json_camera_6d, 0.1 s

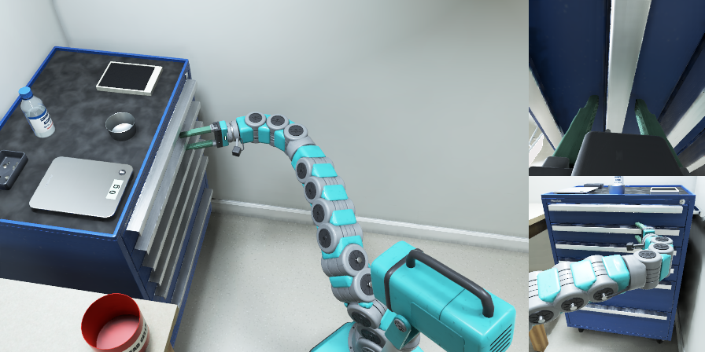R -253 -110 1510, -97 20 -16, 1 63 78, 48. Camera 1926, 0 -63 -78
{"arm": {"position": [-0.253, -0.110, 1.510], "rotation": [-0.258, -0.748, 0.611, 0.007, 0.631, 0.776], "gripper": 0.048}}

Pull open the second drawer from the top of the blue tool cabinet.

{"arm": {"position": [-0.252, -0.110, 1.510], "rotation": [-0.258, -0.749, 0.610, 0.000, 0.631, 0.775], "gripper": 0.009}}
